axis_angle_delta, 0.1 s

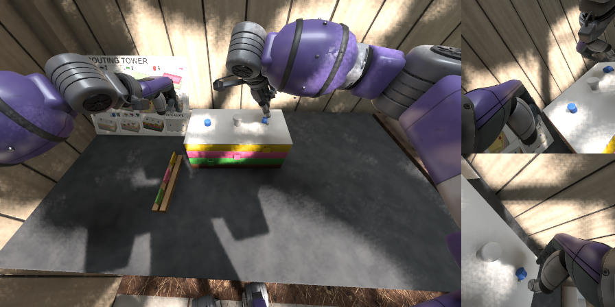R 552 -216 191, -17 -42 -89, 94 -34 -2, 21, tips 15 21 125, 16 72 126, 6 43 74, -10 40 66. L 584 60 207, 24 -24 -94, -83 45 -33, 0, tips 21 -44 80, 17 -48 125, 6 -44 74, -10 -40 66. Base. Camera 169 -16 480, 61 -13 -78, -21 -98 0

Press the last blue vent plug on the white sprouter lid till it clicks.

right position: 0.3 1.3 -0.4; rotation: -0.50 -0.02 -0.87 4.1; gripper: 2.1; thumb: 0.0 0.0 0.0; index: 0.0 0.0 0.0; middle: 0.0 0.0 0.0; ring: 0.0 0.0 0.0
left position: 0.1 0.8 0.2; thumb: 0.0 0.0 0.0; index: 0.0 0.1 0.0; middle: 0.0 0.0 0.1; ring: 0.0 0.0 0.0
base: 0.0 0.0 0.0
